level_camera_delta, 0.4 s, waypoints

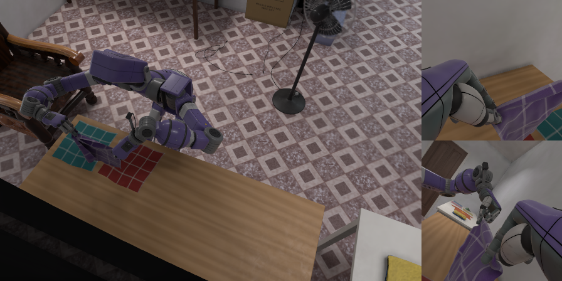R -595 1077 688, 57 77 -29, 68 -64 -35, 0, tips 5 52 120, 20 34 119, 6 47 62, -10 43 56. L -398 1077 594, -48 82 30, 53 0 85, 0, tips 15 -40 126, 17 -51 125, 7 -45 63, -10 -44 56. Base. Camera 2184, 1 86 52, 100 -1 0

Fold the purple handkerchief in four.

R501500500500500500500t511506499i500501500m500498501r500499500 L501500500500500500501t501483494i503514495m500501501r500501500 B487532502
